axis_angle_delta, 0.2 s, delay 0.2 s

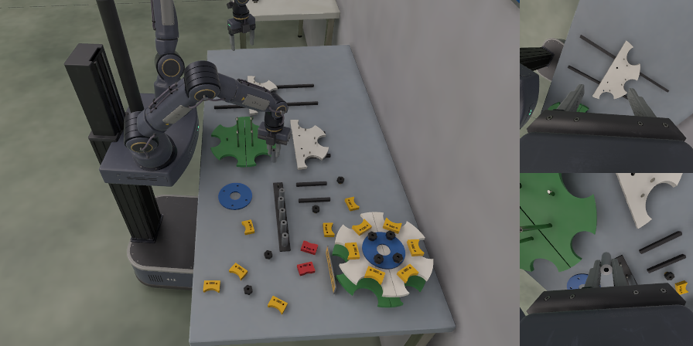R 499 -86 947, 0 0 -100, 96 -28 0, 19. L 329 426 1092, 0 0 -100, 84 55 0, 81. Base. Camera 550 -1183 2036, -6 67 -74, 100 8 -1

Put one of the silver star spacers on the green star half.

right position: -3.9 11.2 0.9; rotation: 0.01 0.01 1.00 14.4; gripper: 0.9
left position: 0.0 0.0 0.0
base: 0.0 0.0 0.0
